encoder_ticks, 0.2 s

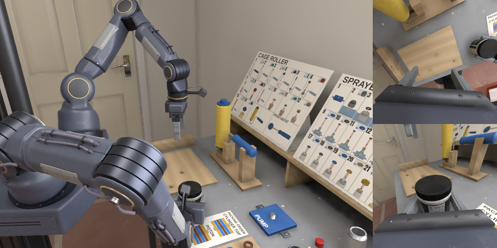R joints 29 75 11 98 68 47 8, 444 -29 836, 17 95 -26, 98 -17 0, 71. L joints 24 35 41 114 -53 57 -140, 413 174 980, 0 0 -100, -15 -99 0, 84. Torso joints 590. Base. Camera 441 -776 1424, 0 92 -40, 100 -1 -3
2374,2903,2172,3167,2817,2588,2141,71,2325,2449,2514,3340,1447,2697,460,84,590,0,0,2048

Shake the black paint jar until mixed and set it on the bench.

2371,2890,2175,3178,2820,2586,2145,55,2325,2449,2514,3340,1447,2697,460,84,590,0,0,2048
